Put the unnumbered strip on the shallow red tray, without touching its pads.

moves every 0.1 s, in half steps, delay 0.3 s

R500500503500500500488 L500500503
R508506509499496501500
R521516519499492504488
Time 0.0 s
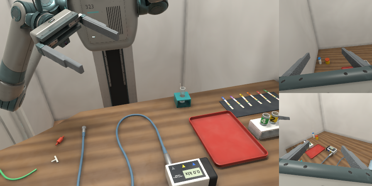C533 R475549371581528449442526423128e372600412 L603526393519529406402497479128e519466436

R542534537499484510500
R563552556498474517488
R576566571497468521500
R583576579496464523488
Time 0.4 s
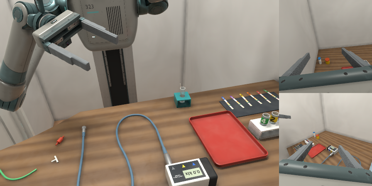C533 R477551373582529451444525421104e372600412 L603526394519529406402497479128e519466436

R584580583496462523500
R583582581493460523488
R581584580493460523500
R580586579491460522488
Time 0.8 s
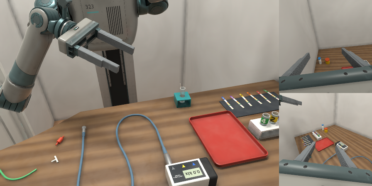C533 R490562385586539467458517411080e378601411 L603526394519529406402497479128e519466436

R581586574491460522500
R579586570490460520500
R574580561491462519500
R568572547491466516500
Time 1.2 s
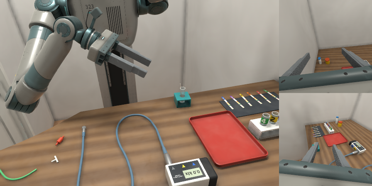C533 R505577398585550485479508403056e386603410 L603526394519530406402497479128e519466436

R554554532494474513500
R538538520495482509500
R522522511496490504500
hold
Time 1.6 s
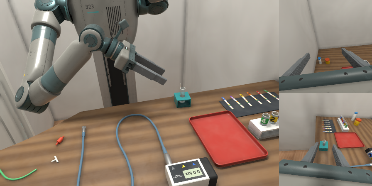C533 R519591408581559501500502400056e396603410 L603526394519530406402497479128e519466436

hold
R499500501500500500500
hold
R499500501500500500486
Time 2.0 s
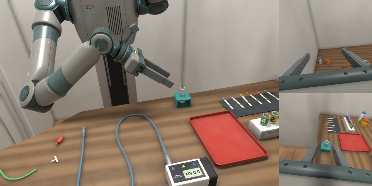C533 R523595410579561505507500400056e400602409 L603526394519529406402497479128e519466436

R513508498
R532518494500500500488
R544528493
R542530497500500500488
R530524500500500500500
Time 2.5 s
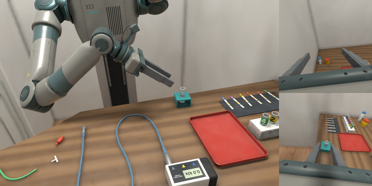C533 R524595410579561505507500400031e401602409 L603526394519529406402497479128e519466436

R519514503
hold
R503504503
hold
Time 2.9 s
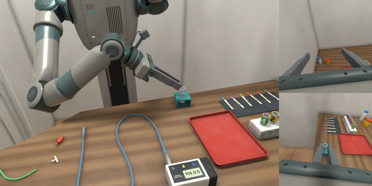C533 R531600409579562506507500400018e406604410 L603526394519529406402497479128e519466436

R499502501500500500482
hold
hold
hold
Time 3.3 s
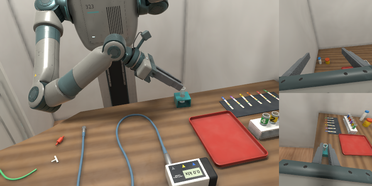C533 R532601409579562506507500400015e407604411 L603526394519529406402497479128e519466436

R499498501
R499484501
R499464501
R499436501
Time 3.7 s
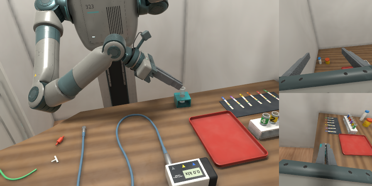C533 R531601409579562506507500400005e407604411 L603526394519529406402497479128e519466436

R500416503
R500414503
R500430503
R499458501
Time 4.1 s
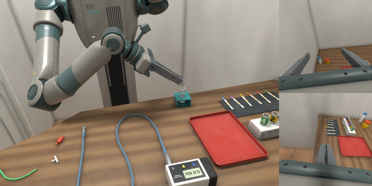C533 R531593409579562506507500400005e408601409 L603526394519529406402497479128e519466436

R499480501
hold
hold
hold
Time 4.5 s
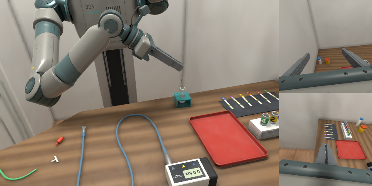C533 R531582409578562506507500400005e411592404 L603526394519529406402497479128e519466436

hold
hold
R497502503
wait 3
R502500494492496501500
R506500487482490500500
R511500478470484500500
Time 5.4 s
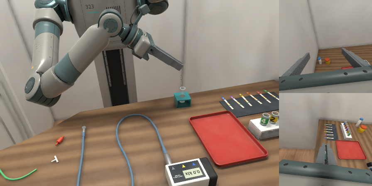C533 R531582409579562506507500400005e411592404 L603526394519529406402497479128e519466436

R515502471463482502500e506478490
R516504466460480502500
R518506468458478503500
R516508466458478503500
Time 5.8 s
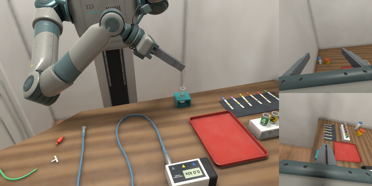C533 R533582406578562503514488402005e411590403 L603526394519529406402497479128e519466436

R516508466459478504500
R516510464461478505500
R518512465461476505500
R518514465459476507500
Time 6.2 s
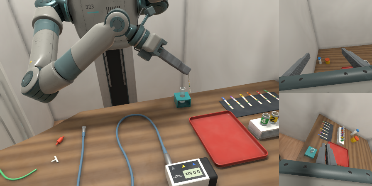C533 R536583400577564498527465410005e413585401 L603526394519529406402497479128e519466436

R518514468459476507500
R518516468459476507500
R516518466461476508500
R516520466461476508500
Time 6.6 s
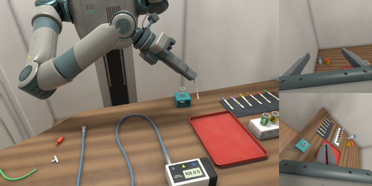C533 R539585393575566493541446426005e413580399 L603526394519529406402497479128e519466436

R516520466461476508500
R515522468461476511500
R514522469461476511500
R514522469462476512500
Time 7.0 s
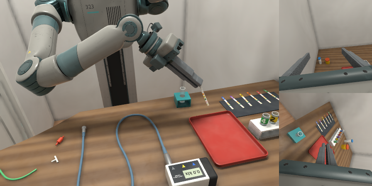C533 R543588387573567488553433448005e415575397 L603526394519529406402497479128e519466436

R515524471462476512500
R514524472462474512500
R513526474462474512500
R511528475464474513500
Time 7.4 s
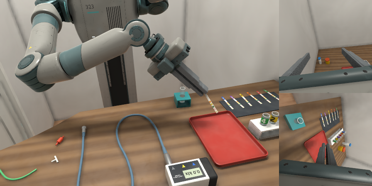C533 R545592381571569483564428474005e417571396 L603526394519529406402497479128e519466436

R511528475465474515500
R513528477464474516500
R511530478464474516500
R510530480464472516500
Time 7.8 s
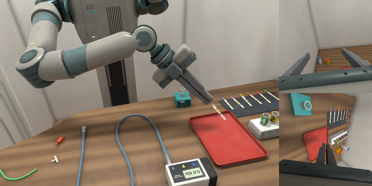C533 R548597376568570478572431501005e419568396 L603526394519529406402497479128e519466436

R507530483467472516500
R506530484467472516500
R505530486466472518500
R505530486467472519500
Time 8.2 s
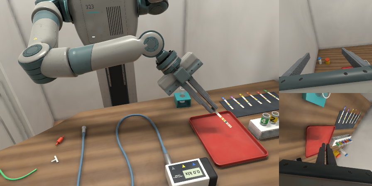C533 R550602372565572474576441528005e422564396 L603526394519529406402497479128e519466436

R504532490467472519500
R502532491469472520500
R502532494469472520500
R501530496470472519500
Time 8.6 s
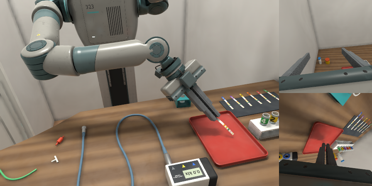C533 R551607369561573471575458551005e425561396 L603526394519529406402497479128e519466436

R499530499473474519500
R497524500478478515500
R497516503484484512500e509496502
R499508501e506502502
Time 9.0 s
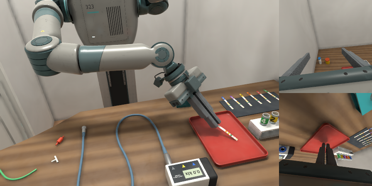C533 R552613368558575467568478570005e428558396 L603526394519529406402497479128e519466436

hold
hold
hold
R499500501500500500511
